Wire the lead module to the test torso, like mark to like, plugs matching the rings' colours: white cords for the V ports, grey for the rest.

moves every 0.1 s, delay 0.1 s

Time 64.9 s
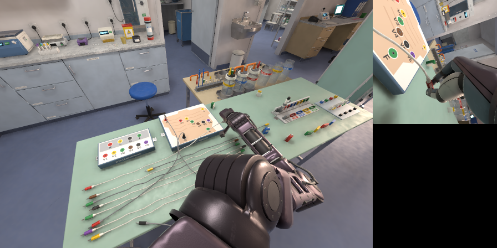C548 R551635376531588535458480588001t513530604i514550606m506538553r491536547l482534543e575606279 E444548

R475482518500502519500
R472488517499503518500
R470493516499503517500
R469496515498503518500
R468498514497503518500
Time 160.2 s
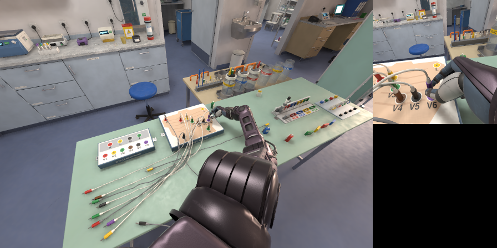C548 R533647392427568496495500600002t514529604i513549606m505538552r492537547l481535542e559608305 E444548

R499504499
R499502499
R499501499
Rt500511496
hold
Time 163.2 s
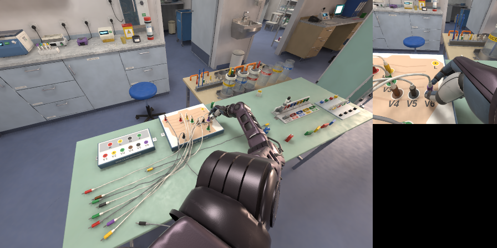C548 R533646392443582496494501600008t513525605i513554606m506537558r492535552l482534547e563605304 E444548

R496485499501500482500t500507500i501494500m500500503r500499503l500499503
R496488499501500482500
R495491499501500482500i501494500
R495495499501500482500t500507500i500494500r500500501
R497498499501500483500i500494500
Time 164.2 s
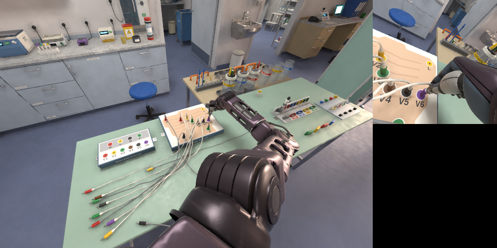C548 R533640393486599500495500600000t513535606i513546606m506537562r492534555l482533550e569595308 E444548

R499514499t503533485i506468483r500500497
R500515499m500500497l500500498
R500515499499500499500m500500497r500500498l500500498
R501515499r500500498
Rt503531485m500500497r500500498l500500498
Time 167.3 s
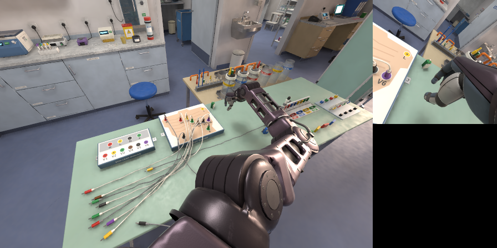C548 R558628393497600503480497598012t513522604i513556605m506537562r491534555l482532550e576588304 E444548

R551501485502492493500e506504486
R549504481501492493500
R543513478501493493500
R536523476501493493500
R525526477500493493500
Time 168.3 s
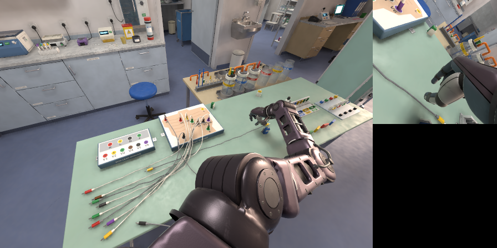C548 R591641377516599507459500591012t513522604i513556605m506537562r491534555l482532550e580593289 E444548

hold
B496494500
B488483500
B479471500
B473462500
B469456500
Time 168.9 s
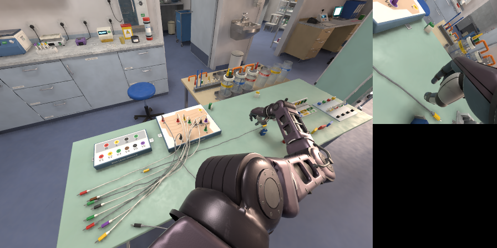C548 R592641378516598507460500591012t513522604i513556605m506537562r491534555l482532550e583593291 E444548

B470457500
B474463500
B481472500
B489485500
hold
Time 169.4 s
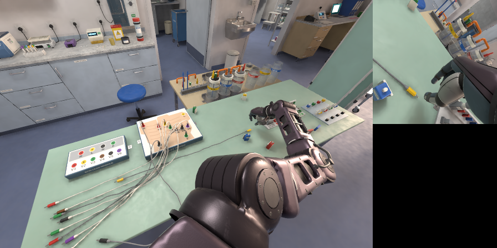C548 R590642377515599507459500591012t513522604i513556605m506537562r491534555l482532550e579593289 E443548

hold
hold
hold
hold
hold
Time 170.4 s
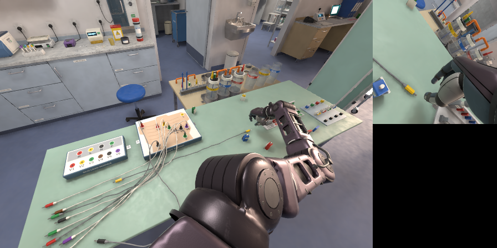C548 R591645377514599506461500592010t513524604i513555605m506537562r491534555l482532550e578596291 E444548

R496533500499502503500t500499500i500501500m500500501r500500501
R497526499i499503501r500500501
R498518499
R499508500l500499500
hold
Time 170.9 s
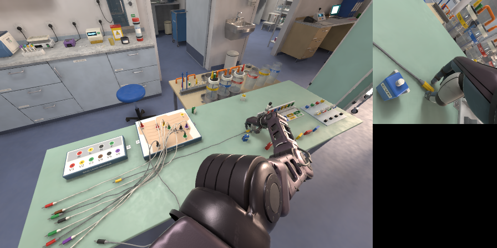C548 R590659377510599504463500593009t513525604i513555605m506537563r492534556l482533550e574600294 E444548

R499500499
Rt500504500i500496500
hold
hold
Rt500503500i501495500
Rt500503500i501495500
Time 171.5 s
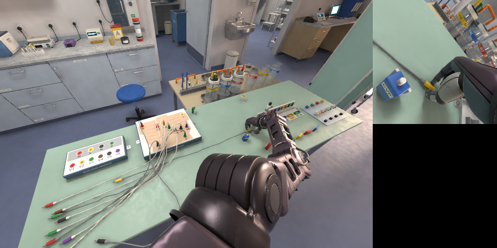C548 R590660378510599504463500593004t513528604i513552605m506537563r492534555l482532550e574600295 E444548

Rt500503500i501495500
Rt500501500i501497499
Rt500505498i501492497m500500498r500500499
Rt501510496i502488495m500500497r500500497l501500498
Rt501512496
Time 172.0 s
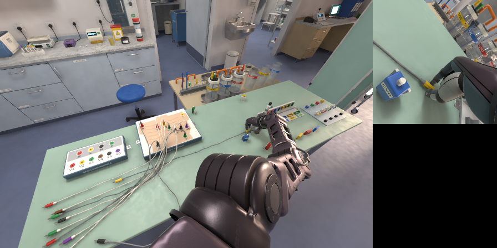C548 R590659378510599504463500593002t513528605i514550606m506537562r492534555l482532550e574600295 E444548

R498499499m500500497
R498495499m500500497r500500498l501501498
R498490499r500500498
R498487499m500500497r500500498l501500498
R498487500r500500498l500500498
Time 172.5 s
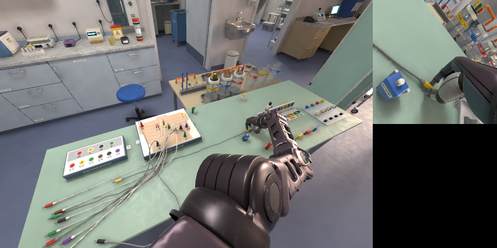C548 R590658377510599504463500593001t513529604i514548605m506537558r492534552l483533547e574600293 E444548

R499491500
Rm500500498r500500498l500500498
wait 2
Rm500501498r500501499l500501499
hold
R497499499
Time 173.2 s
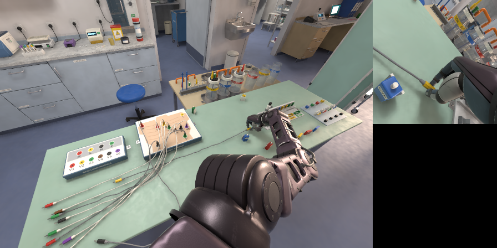C548 R590654377510599504463500593001t513529604i514548605m506537554r492534549l482533544e576599293 E444548

hold
Rt502512496r499501499l500501499
hold
hold
R491498506500499500500t502515495i502487495r500501499
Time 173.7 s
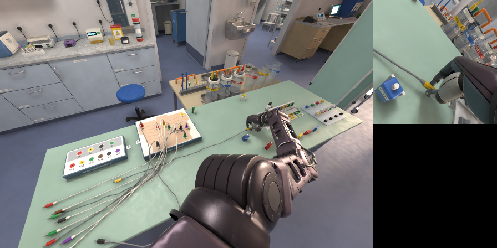C548 R589654377510599504463500593002t513529604i514548605m506538553r491535548l482535543e576599292 E444548

R483497512t502516494i502486494
R474498516500499500500
R469500515500499500500
R471505511500499500500
R477509507
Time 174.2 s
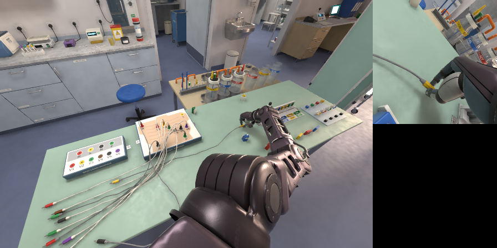C548 R580654383510599504461500592001t513530604i513549605m506538553r492536547l482535542e573599297 E444548

R486511503
R495510500t501512496i502489496
R498506499t501504499i501496499
Rt500499500i500501500
R499500499t500497500i499503500
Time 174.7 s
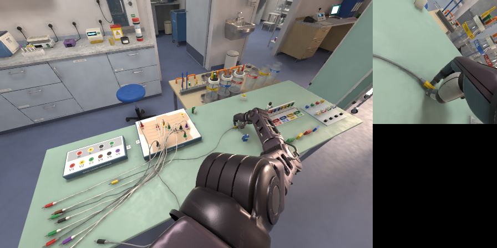C548 R574659385510599504461500592002t513530604i513549605m506538553r492536547l482535542e570602299 E444548

Rt500495500i499505500
Rt500494500i500506500m500498503r500499504l501498502
Ri500504500m500499503r500499503l500498504
Rm500500505r500498506l500499503
Rm499500505r500500503l500500505
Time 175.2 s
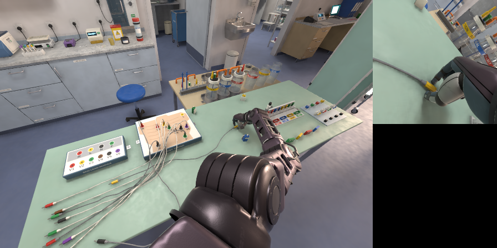C548 R574659385510599504461500592010t513523604i513555605m506537555r492535549l482533544e570602299 E444548

R499496499m500500503r500500503
R499494499t500501500m500499505r500500503l501500504
R498493500500500499500t500506499i500495499m500500503l500500502
R498493500501500497500t500503500i500498500r500499502
R498492499504500491500t500505499i501495499
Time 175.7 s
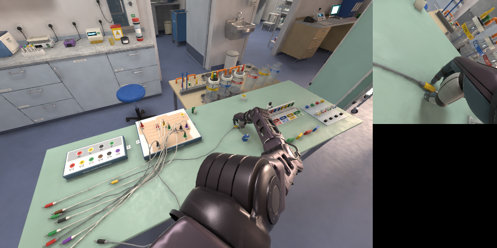C548 R574658385510599504461500592010t513523604i513555605m506536561r492534555l482533550e571601298 E444548

R497493498506500486500t500498500i500502500
R495493497507500484500t500504499i501495499r500500499l501500499
R495493498507500483500t499497501i499503501r500501500l501500500
R495495498507500483500t500504499i500496499r500500499
R495496498507499483500t501510497i501491497m500500497r500500498l500500498
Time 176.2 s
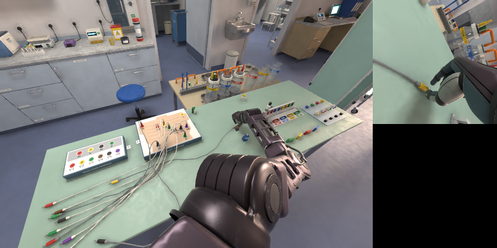C548 R574654385533593514461500592004t513527603i514551605m505537562r492534555l482533550e573603292 E444548

R494496498507499483500t500499501i500501501m500500501r500500501l500499500
R495496498507500484500m500500501r500500501l500500501
R495497498507500485500t499493502i499507502
R496498499506500486500i499503500
R497499499504500491500
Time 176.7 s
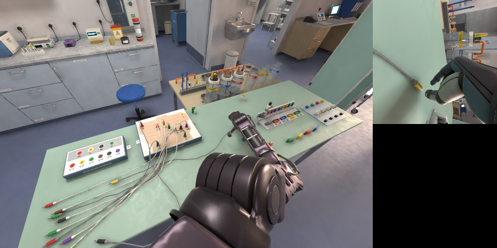C548 R572651385559577525460500592006t513526604i513553606m505537562r492534555l482533550e569610287 E444548

hold
R499500499500500499500
hold
R499500500500499500500
R502507501500493500500
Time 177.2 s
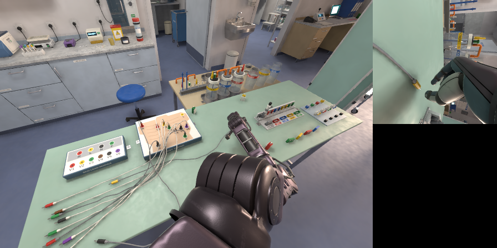C548 R572651384565571528460500592007t513525604i513553605m505537562r492534555l482533550e567612286 E444548

R505515502500488500500
R504517501500486500500
R502515500500487500500
R500511499500493500500
R499507499
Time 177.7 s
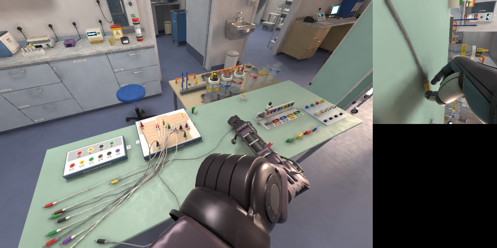C548 R574659386558571540443500582007t513525604i513553605m505537562r492534555l482533550e571607286 E444548

R498504499500499500500
hold
R499500500
R499500500t501504500i501496500
hold
Rt500505500i500495500
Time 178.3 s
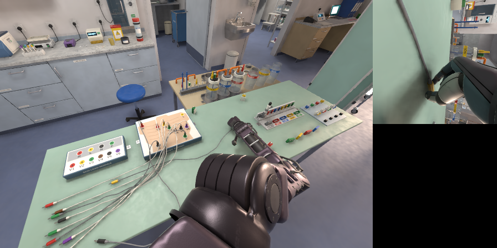C548 R574660386557571541442500581007t512526604i513553605m505537562r492534555l482533550e572607287 E444548

Rt500504500i501494500
Rt500504500i500496500
Rt501503499i501495498l500500499
Rt501508497i501491496m500500498r500500498l500500498
Rt501510496i502489495m500500497
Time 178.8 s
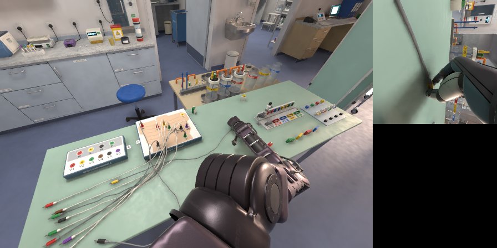C548 R574660386557571541442500581002t512529605i513551606m505537562r492534555l482533550e572607287 E444548

Rr500500497l501500498
R499495499t501510497i502489497m500500497l501500498
R499488499m500500497r500500498
R499480500t501507498i501493498r500500498l500500498
R498476500t501504499i501496499m500500497r500500498l500500498
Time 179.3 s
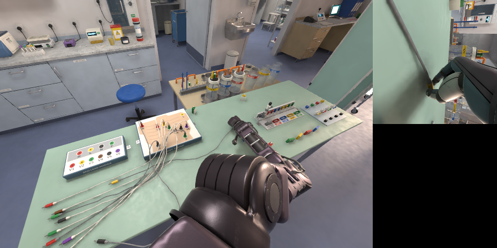C548 R574658385557571541442500581001t513530604i514549605m505537558r492534552l483533547e573606286 E444548

R498484500i500496499
R499494500m500500499r500501499l500501499
hold
hold
R496492503501500505500t500507498i501493498m500500501
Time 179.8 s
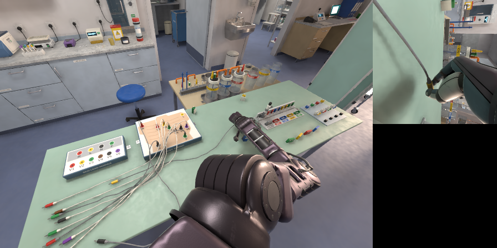C548 R574651386557571541442500581002t513529604i513550606m506537556r492534550l482534545e575603286 E444548

R493483507502501511500t501510497i502490496m500500499r499501499
R491476511503501516500m500500498l500500499
R489472514503502518500t501511497i502489497r500501498l500500498
R486471515503503518500i501490497m500500498
R483472516503503518500m500501498r500501498l500501499
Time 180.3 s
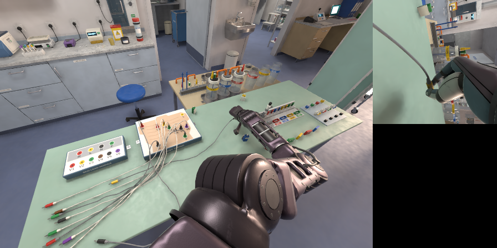C548 R570642390542580543445485582001t513530604i514549605m506537555r491535549l482534544e578597289 E444548

R479474516502503518500
R476479515502504518500
R471483515502506518500
R468488514501506517500
R466493512500506517500
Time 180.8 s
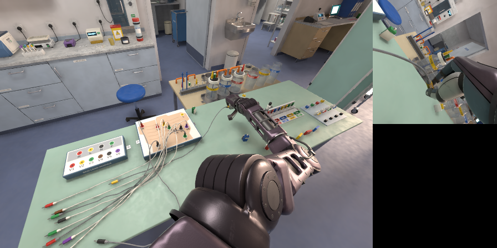C548 R558630399516588544460465585001t513530605i513549606m506538553r491536547l482535543e575597295 E444548

R466496511500507518500
R465498510499507518500
R464500509498507517500
R464500507497507517500
R464499506497507517500
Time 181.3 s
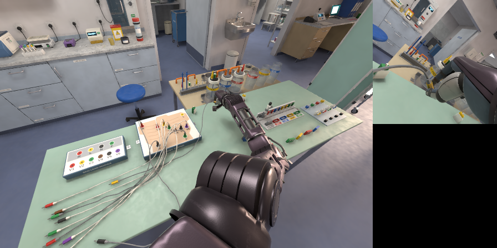C548 R539629405492590542485457589001t513530605i513549606m506538553r491536547l482535543e563607302 E444548

R464499504496507517500
R464500502495507517500
R464500501494506516500
R464500499494506516500
R464500497493505516500
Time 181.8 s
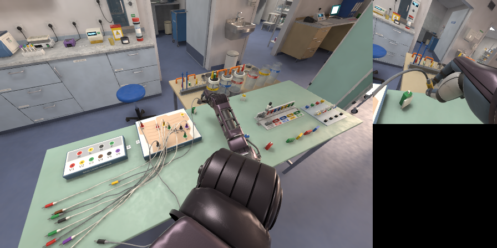C548 R519629407469588537509464593001t513530605i513549606m506538553r491536547l482535543e548615306 E444548

R463501496492505517500
R465503496492504517500
R467506496492503517500
R472512496492502516500
R479518497492501516500
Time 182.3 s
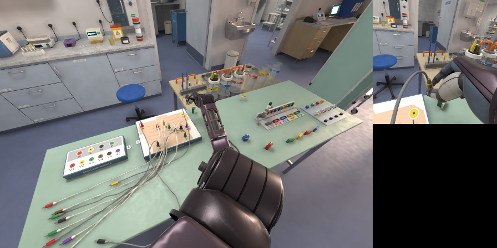C548 R499630406445579528526484595001t513530605i513549606m506538553r491536547l482535543e533619308 E444548

R489520499493501514500
R497519499495501510500
R500516499498500505500
R500512499
R500506499
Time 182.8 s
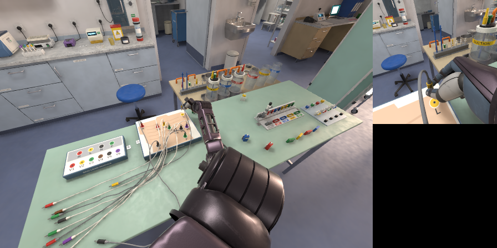C548 R493640405430568521529500596001t513530605i513549606m506538553r491536547l482535543e529621307 E444548

hold
hold
hold
hold
R500499498
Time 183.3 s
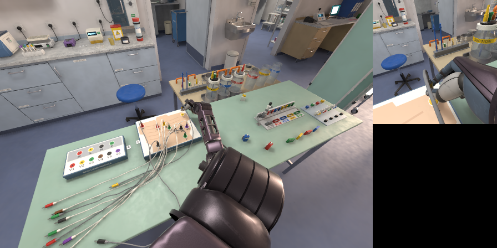C548 R493641405430568521529500596001t513530605i513549606m506538553r491536547l482535543e529621307 E444548

hold
hold
hold
hold
hold
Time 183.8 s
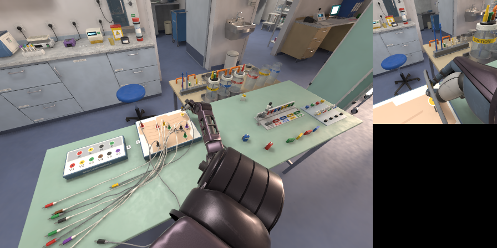C548 R493641405430568521529500596001t513530605i513549606m506538553r491536547l482535543e529621307 E444548

hold
R499507500500500503500
R499514500499500505500
R499514499
R499510499
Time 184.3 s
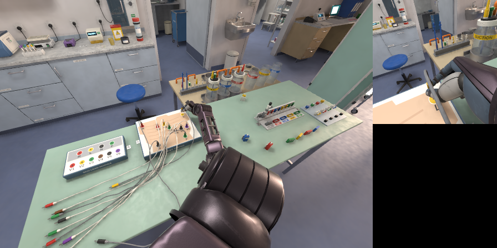C548 R493644405427566521529501596001t513530605i513549606m506538553r491536547l482535543e528621307 E444548

R499507499
R500505499
R500504499
R499505499500500500500t500513495i502488495l500500499
Rt500515494i502485494
